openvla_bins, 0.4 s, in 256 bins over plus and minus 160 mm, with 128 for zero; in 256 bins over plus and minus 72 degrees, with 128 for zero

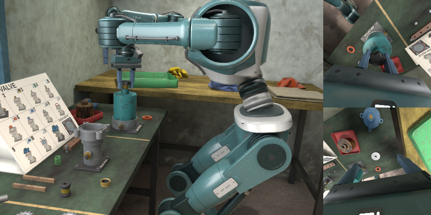R -231 -222 1439, -4 97 26, 32 -23 92, 110. L -143 -87 1224, -5 96 26, -91 6 -42, 38. Base. Camera 1057, 5 -96 -26

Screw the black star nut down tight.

128 128 128 128 128 128 255 128 128 128 128 127 128 113 128 128 128
